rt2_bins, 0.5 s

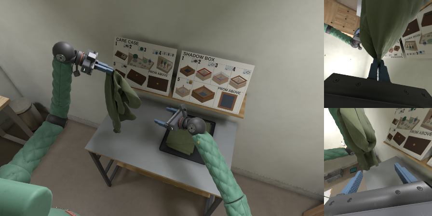R 716 -233 1250, 31 89 -33, 94 -33 0, 91. L 730 35 1471, 29 -82 -49, 95 31 4, 5. Base. Camera 86 -432 2101, 61 20 -77, 31 -95 1

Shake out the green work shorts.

0 104 132 147 140 125 153 44 132 129 167 116 131 131 245 128 128 128
